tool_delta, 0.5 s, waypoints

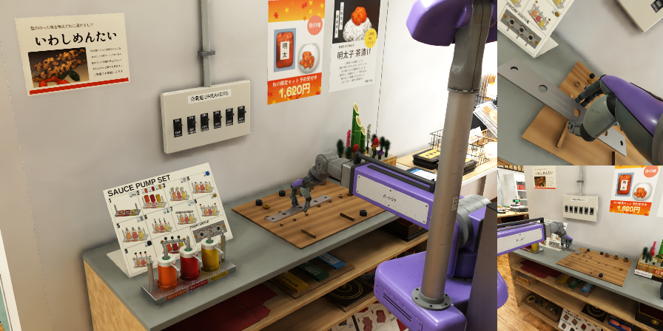R 184 790 1633, 1 100 0, -62 0 79, 34, tips 15 20 122, 24 69 123, 6 70 123, -8 28 66, -16 31 57. Base. Camera 925, 0 36 93, 100 0 0

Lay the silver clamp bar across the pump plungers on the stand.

R623507464500501500485t504529490i498484496m499486495r500501498l500500502 B500500500
